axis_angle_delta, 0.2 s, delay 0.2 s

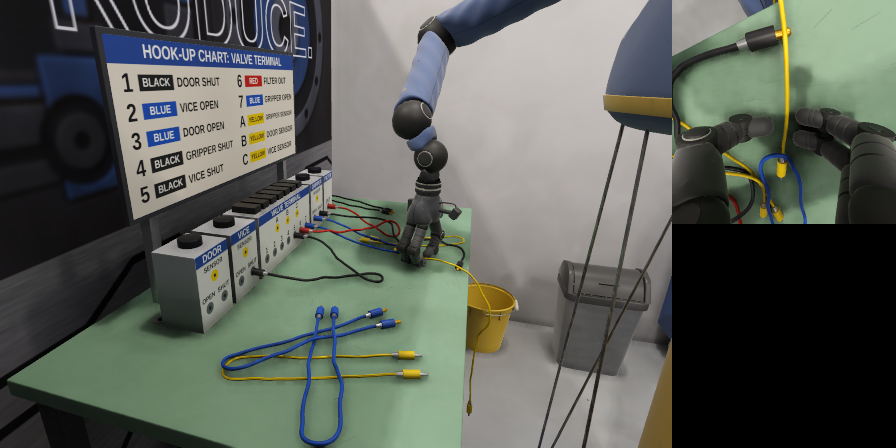R 425 -345 852, 1 -1 -100, 71 71 0, 24, tips 0 -24 158, 15 22 159, -15 22 160. Base. Camera 673 596 1287, -3 -94 -33, -100 3 0

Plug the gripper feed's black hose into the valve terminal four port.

position: 0.0 0.0 0.0; gripper: 1.3; thumb: 0.0 0.5 0.0; index: 0.0 -0.6 0.0; middle: 0.0 -0.6 0.0
